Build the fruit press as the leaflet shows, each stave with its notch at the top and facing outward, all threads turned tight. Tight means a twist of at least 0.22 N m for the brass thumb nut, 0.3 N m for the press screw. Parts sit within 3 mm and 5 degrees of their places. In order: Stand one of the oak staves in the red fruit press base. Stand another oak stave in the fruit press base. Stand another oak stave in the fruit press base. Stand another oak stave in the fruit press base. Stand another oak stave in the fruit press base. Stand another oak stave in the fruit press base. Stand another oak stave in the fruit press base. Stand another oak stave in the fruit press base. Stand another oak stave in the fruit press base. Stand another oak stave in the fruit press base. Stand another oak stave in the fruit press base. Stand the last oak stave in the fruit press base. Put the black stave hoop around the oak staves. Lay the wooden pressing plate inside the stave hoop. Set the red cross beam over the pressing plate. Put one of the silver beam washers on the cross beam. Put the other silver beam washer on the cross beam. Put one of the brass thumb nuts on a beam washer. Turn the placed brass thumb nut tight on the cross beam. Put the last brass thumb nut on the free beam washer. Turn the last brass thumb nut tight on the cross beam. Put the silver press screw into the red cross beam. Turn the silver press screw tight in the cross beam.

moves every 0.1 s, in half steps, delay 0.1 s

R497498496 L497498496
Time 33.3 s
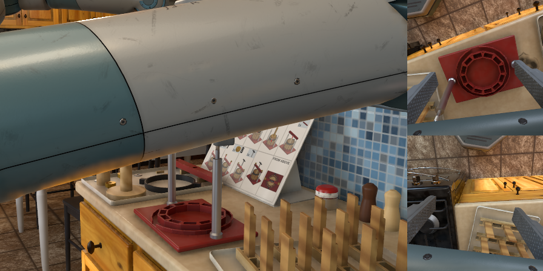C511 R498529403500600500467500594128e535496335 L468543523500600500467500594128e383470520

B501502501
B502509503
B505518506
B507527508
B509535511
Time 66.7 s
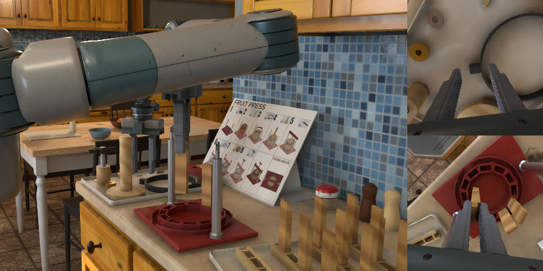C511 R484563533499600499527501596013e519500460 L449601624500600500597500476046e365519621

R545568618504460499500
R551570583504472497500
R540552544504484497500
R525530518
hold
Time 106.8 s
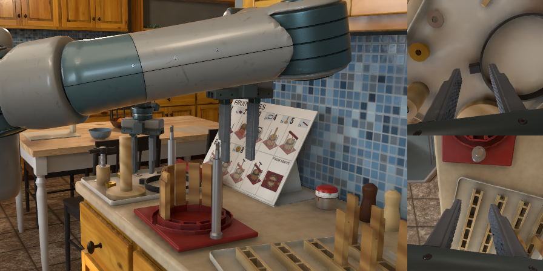C511 R525559484499600501593501537046e530498401 L450601624500600500597500476046e365519621

R673538434500510498500e499536449
R672544436500510498500e500536467
R670552438500510498500e500532478
R653560443499510496500e503536491
R626568452
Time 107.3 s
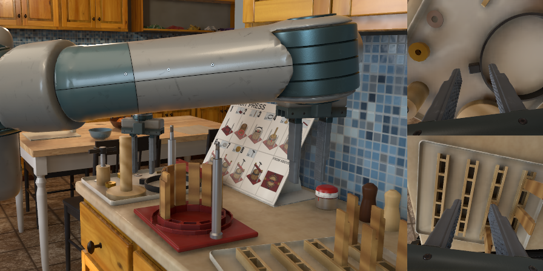C511 R555568474498600500595501531046e530504392 L450601624500600500597500476046e365519621

R588560467499504496500
R551542479
hold
hold
hold
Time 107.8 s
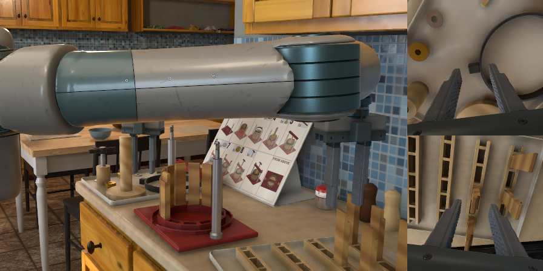C511 R566576470500600500596500530046e530509392 L450601624500600500597500476046e365519621

hold
R498530500500502500500
R498558500
R496566501
R498550498500502500460
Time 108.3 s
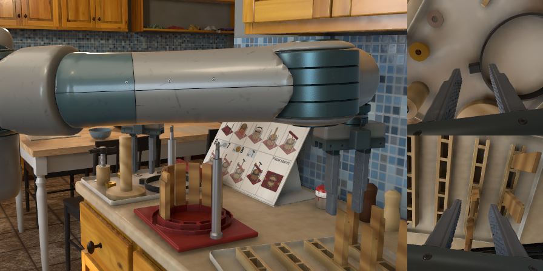C511 R566583470500600500596500529046e530512392 L450601624500600500597500476046e365519621

R498528498500500500460
R498512498500500500466
hold
R498500498
R498474498
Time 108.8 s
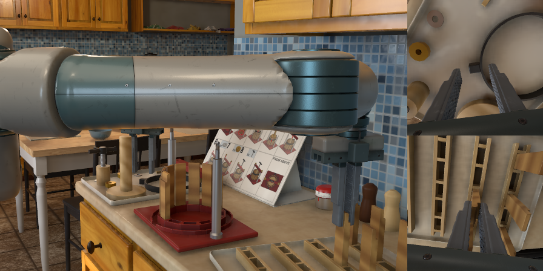C511 R566585470500600500596500529013e530513393 L449601624500600500597500476046e365519621

R496444499500504500500
R484410503502520500500
R465394508500542500500
R428394518500568500500e497446507
R396400530500586500500e495442509
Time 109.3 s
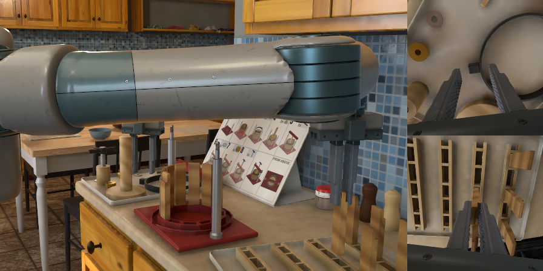C511 R562571471500600500599500511013e530507392 L450601624500600500597500476046e365519621

R371416538500596500500e492428512
R357432539500600500500e489416516
R346450539500600502500e488418526
R340464540500600502500e487418533
R337480544501600504500e480402550
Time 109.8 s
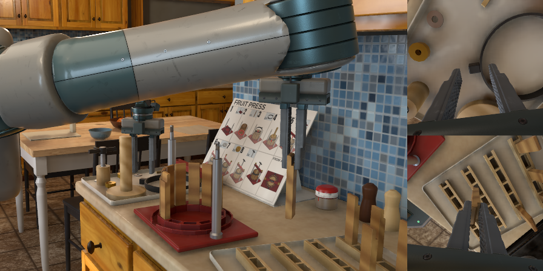C511 R532557480501600500582499442013e528492394 L449601624500600500597500476046e365519621

R338492552501602504500e473388570
R341504564500606502500e471394592
R345514577500608502500e474414618
R352524594500610502500e473434641
R362534607500610502500
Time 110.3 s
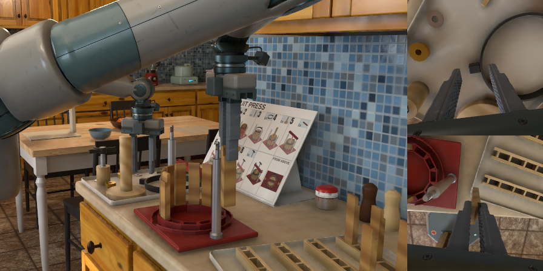C511 R503559495501600500524500403013e523472412 L449601624500600500597500476046e365519621

R372546617500610502500
R383558624502610502500
R402570612502602502500
R426580590502588500500
R453574559502566500500
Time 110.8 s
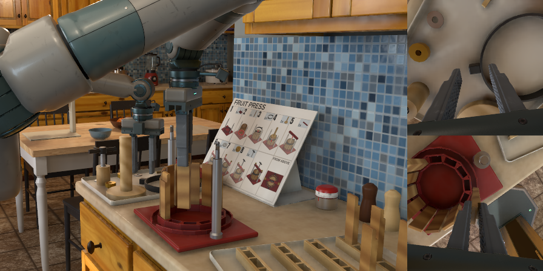C511 R484570515500600499462499407013e515469444 L449601624500600500597500476046e365519621

R475550531502540500500
hold
R496508501
hold
R498500498
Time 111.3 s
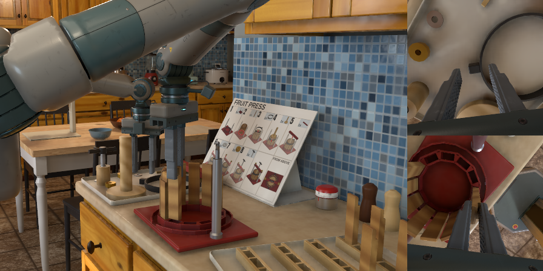C511 R481576519500600500447500415013e514471451 L450601624500600500597500476046e365519621

hold
R500500498
R500504498
R500510498
R500516498e501508508
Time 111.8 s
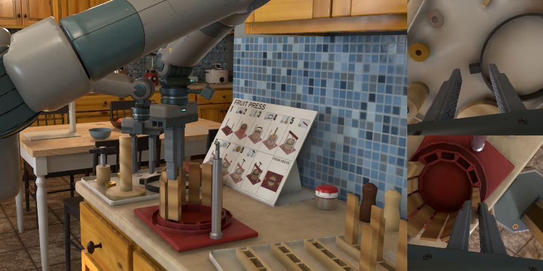C511 R481577520500600500447500415013e514471451 L449601624500600500597500476046e365519621

R500522498
R499530496
R500530498
hold
R500510498502500502500
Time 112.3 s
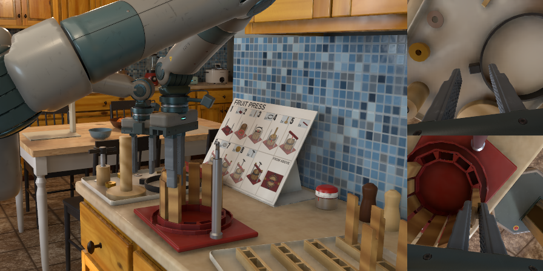C511 R481582520500600499447499415013e514473453 L450601624500600500597500476046e365519621

hold
hold
hold
R498504498500500500517
hold
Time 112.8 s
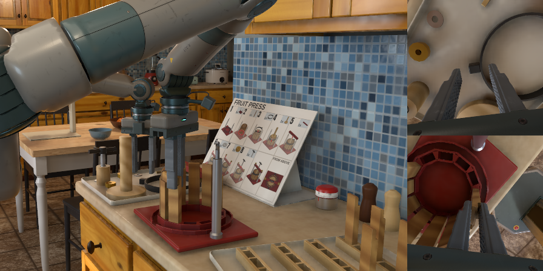C511 R481582520500600499447500415030e514473453 L449601624500600500597500476046e365519621

hold
R499498496
R499492494502500500516
R499464496
R501430494500496500500
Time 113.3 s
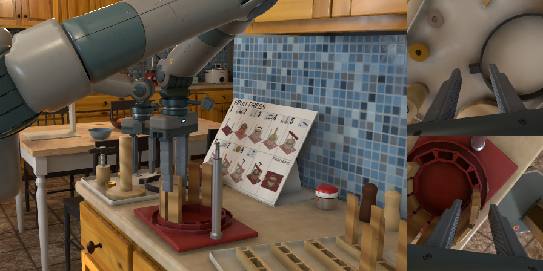C511 R481582520500600500447500415046e514473453 L449601624500600500597500476046e365519621

R509402480500478500500
R520390460500456500500
R542398426500434500500
R566410397500418500500
R587430378500410500500
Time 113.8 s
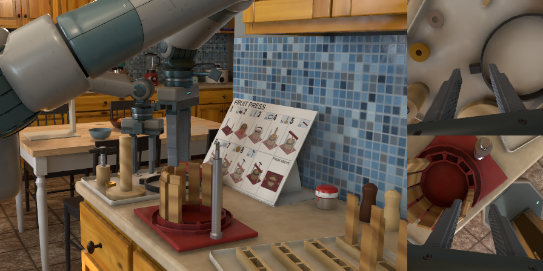C511 R487563511500600500474500404046e516466436 L449601624500600500597500476046e365519621

R604448371500406500500e539528335
R616466374498406500500e534542342
R628480383498404500500e528552353
R638492393498404500500e522560368
R645502400498404500500
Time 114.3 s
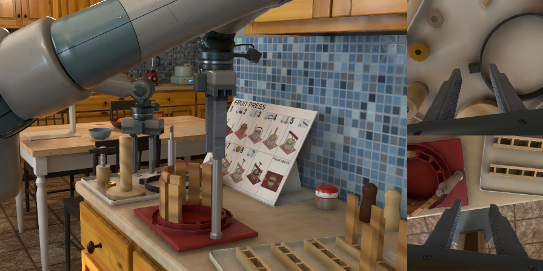C511 R509556488500600501536501407046e523474405 L449601624500600500597500476046e365519621

R652508407500404498500
R653514409500404498500
R655520410500404498500
R653524411500404498500e504556442
R651530409500404498500e502550451
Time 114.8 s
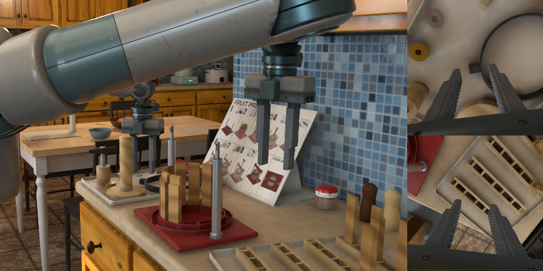C511 R539558471499600501585501448046e525487386 L450601624500600500597500476046e365519621

R648534408500406498500e501546459
R644546406499406496500e502548467
R636556408499406496500
R611570424499414496500
R582578443500428498500
